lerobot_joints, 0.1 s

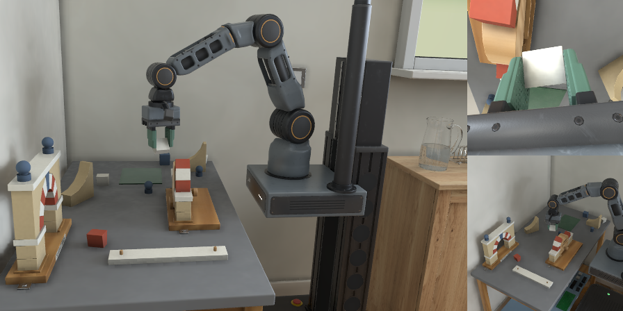R joints -16 18 102 1 60 -96, 484 126 217, 0 2 -100, 93 36 1, 40. Torso joints 466. Base. Camera 504 1375 510, -18 -95 -25, -98 17 5
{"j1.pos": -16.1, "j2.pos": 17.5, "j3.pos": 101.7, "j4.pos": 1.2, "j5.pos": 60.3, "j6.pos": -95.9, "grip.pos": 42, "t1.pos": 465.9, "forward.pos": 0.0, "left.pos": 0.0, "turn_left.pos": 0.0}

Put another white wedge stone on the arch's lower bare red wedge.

{"j1.pos": -6.6, "j2.pos": 10.7, "j3.pos": 110.4, "j4.pos": 9.4, "j5.pos": 59.6, "j6.pos": -99.1, "grip.pos": 0, "t1.pos": 465.9, "forward.pos": 0.0, "left.pos": 0.0, "turn_left.pos": 0.0}
